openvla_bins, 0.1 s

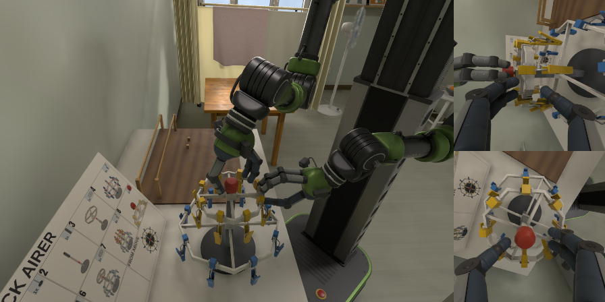R 18 71 585, 2 79 61, 83 -36 43, 59, tips 0 -39 146, 12 38 147, -12 38 146. L 99 103 615, -97 23 9, 23 78 58, 34, tips 0 26 145, 12 -25 147, -12 -25 147. Base. Camera 662, 3 -81 -58

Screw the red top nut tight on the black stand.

127 128 128 127 117 122 121 128 128 128 128 128 128 128 128 128 127 128 128 128 128 128 70 128 128 128 128 128 128 128 128 128 128 128 128
